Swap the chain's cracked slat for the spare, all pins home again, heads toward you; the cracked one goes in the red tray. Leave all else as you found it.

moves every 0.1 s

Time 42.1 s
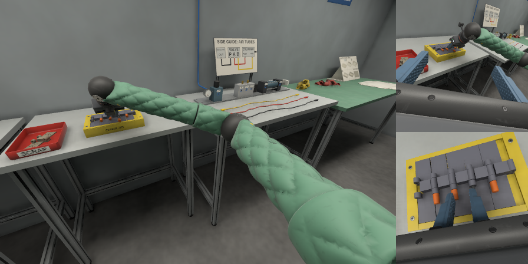C530 R398575418468572561588500547026e536569378 L375529302529507595596501471110e334637202

R528503491
R518509494501499500500
R508511497
R502509499
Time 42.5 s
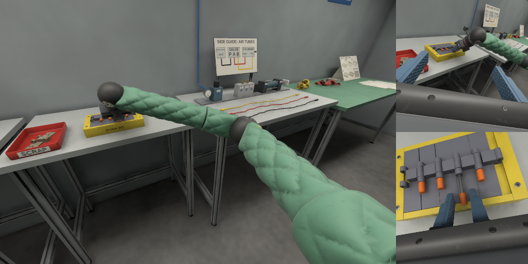C530 R404578416466571561588500548026e544573379 L374529302529507595596501471110e334637202

R501503500
hold
R502498499500500500474
hold
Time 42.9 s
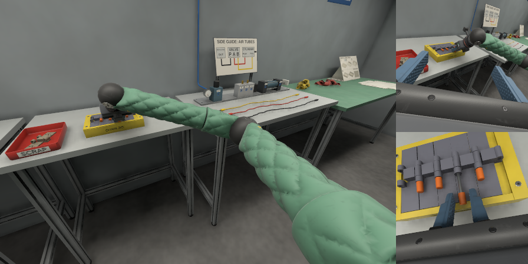C530 R404580416467572561588500548026e544573379 L375529302529507595596501471110e334637202

hold
hold
hold
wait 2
R500498501
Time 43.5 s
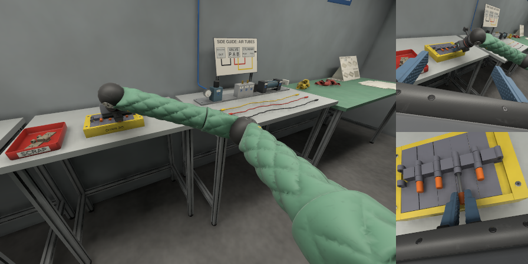C530 R404579416467572561588500548011e544573379 L375529302529507595596501471110e334637202

R499498503499501500500
R497498507498501500500
R495498510498501499500
R494498513
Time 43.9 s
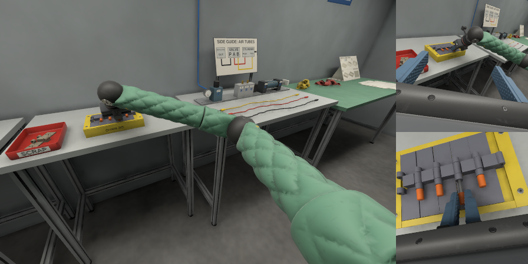C530 R402579420468574560588500547011e542573379 L375529303529507595596501471110e334637202

R493498514
R495498512
R497498508
R499498503
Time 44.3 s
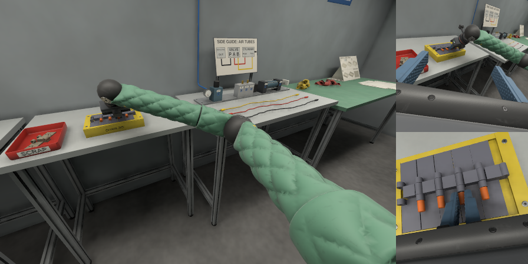C530 R400579424468574560588500547011e539572379 L375529302529507595596501471110e334637202

hold
R501498500
hold
R501498500501500501515
hold
R501498500500500500500
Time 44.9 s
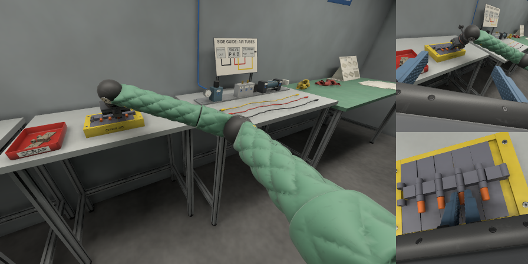C530 R400579424468573560588500547019e539572379 L375529303529507595596501471110e334637202

hold
hold
R501493499
R501486499500500500512
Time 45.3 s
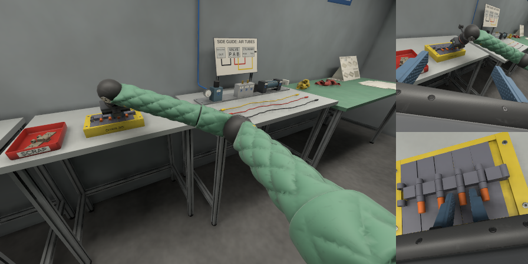C530 R400579424468574560588500547026e538571379 L375529302529507595596501471110e334637202

R502475498
R503466496500500500529
R504455494
R505451492500500501521
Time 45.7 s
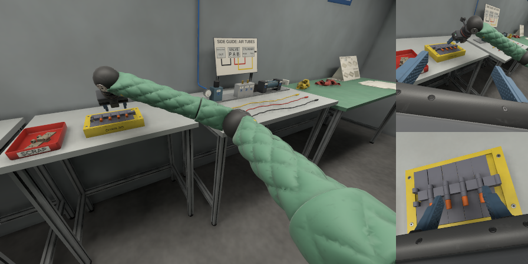C530 R400566423468574560588500547067e537564379 L375529302529507595596501471110e334637202

R504459493
R504470495
R502486497
R502494499
